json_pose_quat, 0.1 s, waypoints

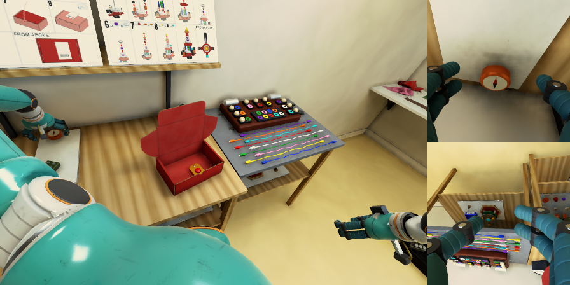R 437 -331 195, 41 21 -89, -68 72 -15, 36, tips 0 -27 145, 12 26 147, -12 26 146. L 360 785 73, 26 31 -92, -82 57 -4, 88, tips 0 53 145, 12 -52 146, -12 -52 146. Base. Camera -3 1 701, 72 19 -66, 38 -91 15
{"right": {"position": [0.437, -0.331, 0.195], "rotation": [0.238, -0.374, 0.896, 0.018], "gripper": 0.036, "thumb": [0.000, -0.027, 0.145], "index": [0.012, 0.026, 0.147], "middle": [-0.012, 0.026, 0.146]}, "left": {"position": [0.360, 0.785, 0.073], "rotation": [0.190, -0.460, 0.864, 0.076], "gripper": 0.088, "thumb": [0.000, 0.053, 0.145], "index": [0.012, -0.052, 0.146], "middle": [-0.012, -0.052, 0.146]}, "base": [0.000, 0.000, 0.000]}

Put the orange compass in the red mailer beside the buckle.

{"right": {"rotation": [0.237, -0.374, 0.897, 0.019], "gripper": 0.035}, "left": {"position": [0.380, 0.806, 0.070], "rotation": [0.206, -0.457, 0.861, 0.086], "index": [0.012, -0.053, 0.146], "middle": [-0.012, -0.051, 0.146]}}
